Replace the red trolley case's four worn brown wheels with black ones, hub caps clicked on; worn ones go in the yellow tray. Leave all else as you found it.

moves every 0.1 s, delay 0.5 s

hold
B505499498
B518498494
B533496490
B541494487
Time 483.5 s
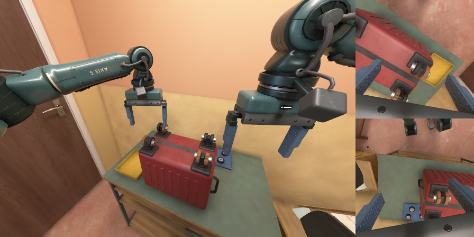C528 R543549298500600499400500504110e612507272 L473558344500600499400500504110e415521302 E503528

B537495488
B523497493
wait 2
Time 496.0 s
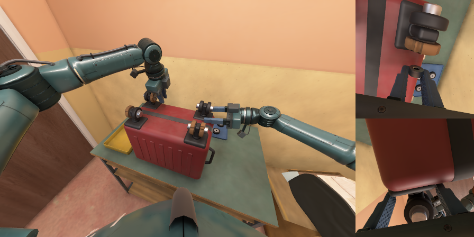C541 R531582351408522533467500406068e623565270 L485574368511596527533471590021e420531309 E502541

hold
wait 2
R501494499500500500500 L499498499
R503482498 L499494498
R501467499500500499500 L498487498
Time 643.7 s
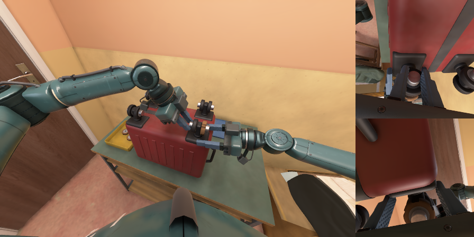C541 R521582322408523533466500406068e630559258 L512574326555583505533473591021e410540305 E502541

L498500501500500500516
hold
L499499500
hold
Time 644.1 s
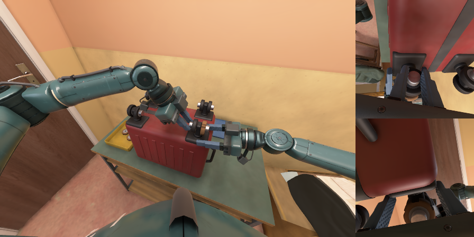C541 R520582322408523533466500406068e630559259 L512574326555583505533473591021e410540305 E502541

L501494498
L500484497500500501500e501487500
L502475498500501506500
L506471501499502514500
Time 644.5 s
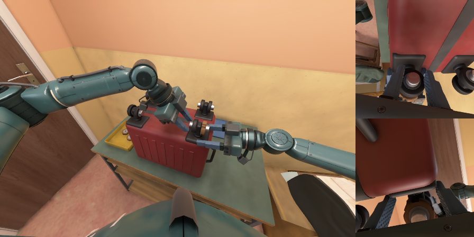C541 R521582322408523533466500406068e630559258 L511574326555583505533473591037e409541305 E502541

L516472503498503522500
L527476502497502529500
L536484494498499530500
L541494483499494526500
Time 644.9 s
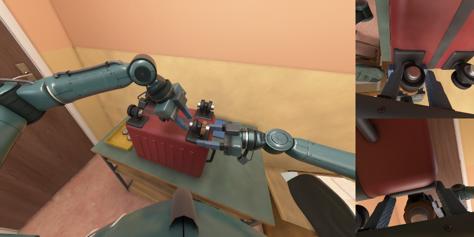C541 R521582322408523533466500406068e630559258 L511568325553585504534474590037e411536305 E502541

L535508478500492518500e563484493
L523522482500493511500e537497495
L510523490500495505500
L504513496
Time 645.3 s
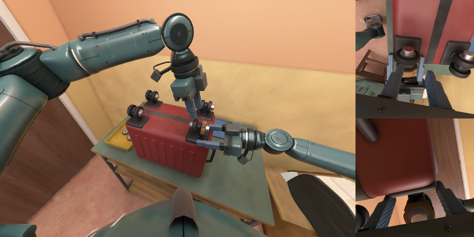C541 R521582322408523533466500406068e630559258 L522558324514599500542494591037e438520310 E502541

hold
hold
hold
L499509501
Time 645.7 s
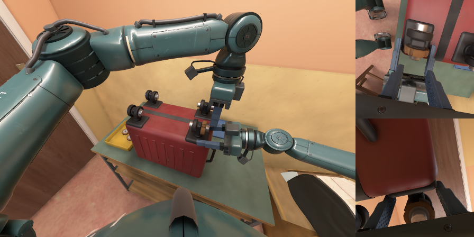C541 R521582322408523533466500406068e630559258 L531564318500600500534500594037e457516308 E502541

L497518501500500499500
L495520502
L495515502
L496510502
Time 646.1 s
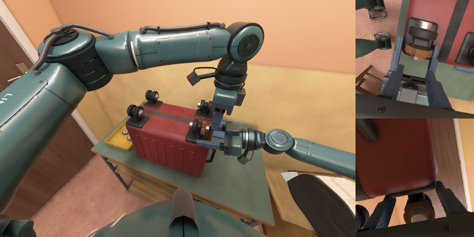C541 R521582322408523533466500406068e630559258 L531565318500600500534500594037e457517308 E502541

L496506501
hold
hold
L501500500
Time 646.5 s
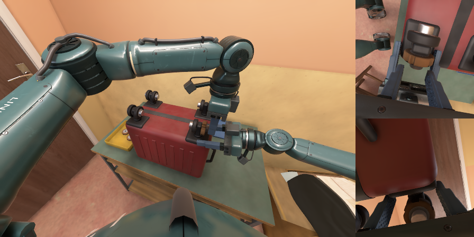C541 R521582322408523533466500406068e630559258 L529573319501600500534500594037e454521310 E502541

hold
hold
hold
hold
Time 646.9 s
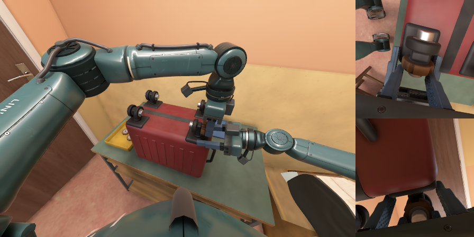C541 R521582322408523533466500406068e630559258 L528574319501600500534500594037e453522310 E502541

hold
L501500499
hold
hold
hold
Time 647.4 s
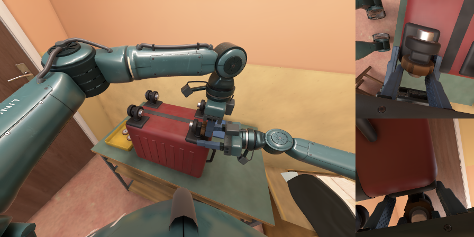C541 R521582322408523533466500406068e630559258 L528574319501600500534500594037e453522310 E502541

L501500500500500500463
hold
hold
hold
hold
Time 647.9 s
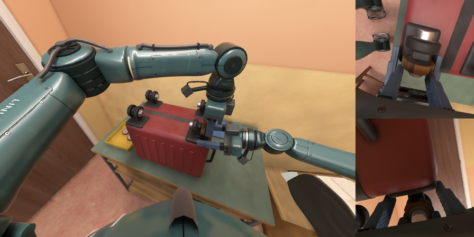C541 R521582322408523533466500406068e630559258 L528574319501600500534500594037e453522310 E502541

hold
R502500499 L502500499
R500500500 L505500498
R499500501 L509500496
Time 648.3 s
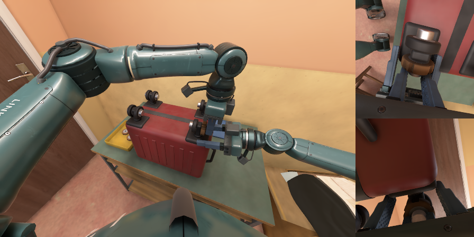C541 R521582322408523533466500406068e630559258 L528574319501600500534500594022e453522310 E502541

R498500501 L513500495
L512500496
R498500501 L510500497
R500500500 L509500497
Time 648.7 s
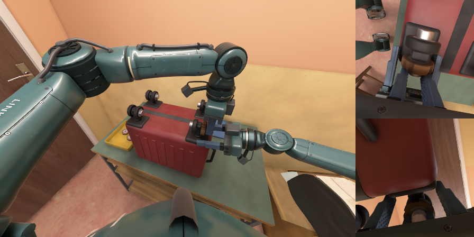C541 R521582322408523533466500406068e630559258 L528574319500600500533500594022e454522310 E502541

R502500500 L507500498
R503500499 L504500499
hold
hold
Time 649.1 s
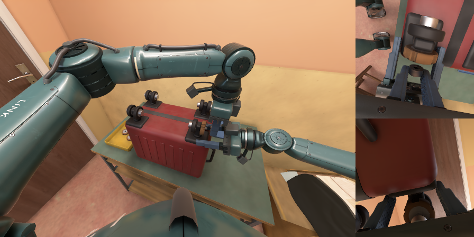C541 R520582322408523533466500406068e630559259 L533574317501600500534500594022e458522310 E502541

R502500499500501500520
L500499499
R503499499
hold
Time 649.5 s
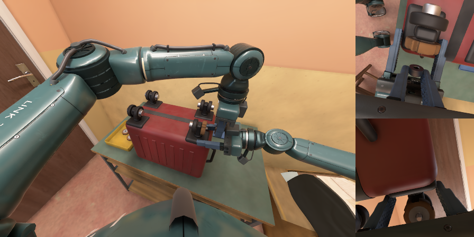C541 R521582322408523533466500406068e630559258 L535574317501600500534500594022e460522309 E502541

R500499500 L499498501
R501495500 L498488501e499492498
R503490499 L494478502e496486497
R504486498500501497500 L487474505e489486498
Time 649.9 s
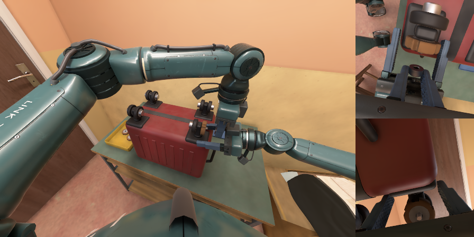C541 R521581321409523533466500406084e630559258 L535573317501600500534500594022e460522309 E502541

R503485497500501494500 L479477507e484489500
R503486498500501492500 L476484509e479494501
R503489498499501491500 L475489509e479495501
R503490498499501488500 L474491509500500501500
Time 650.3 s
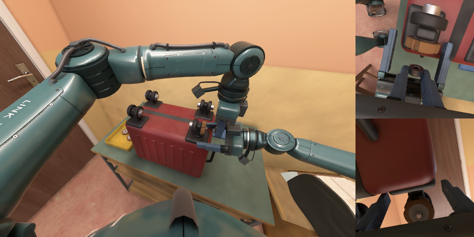C541 R522579321409523534465500406088e631557257 L534569317501600500534500594022e459519308 E502541

R503489497498502486500 L470492509
R503487497498503482500 L464492511
R503486497498503478500 L459491513
R501486497498502477500e489475523 L460490512
